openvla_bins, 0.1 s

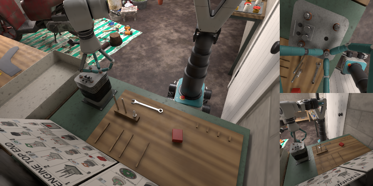R -187 -92 740, 7 62 78, 63 -64 45, 18, tips 0 -15 167, 14 7 168, -14 8 168. Base. Camera 662, -7 -62 -78

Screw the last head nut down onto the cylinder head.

128 129 129 128 128 128 27 128 128 128 128 128 128 128 128 128 128 128 128
